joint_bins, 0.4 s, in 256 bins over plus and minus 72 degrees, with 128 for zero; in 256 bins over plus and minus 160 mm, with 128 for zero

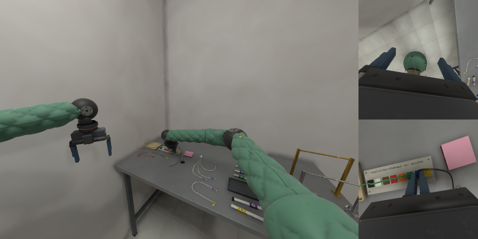R joints 91 37 -104 69 63 -77 91, 1036 -412 46, 31 -43 -85, -79 -61 3, 8. L joints 104 38 -89 106 103 -96 69, 733 99 294, 0 0 -100, 0 -100 0, 110. Torso joints 586. Camera 150 -41 593, 87 -41 -27, -43 -90 0

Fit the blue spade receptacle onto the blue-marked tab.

128 128 128 128 128 128 128 0 128 128 128 128 128 128 128 255 128
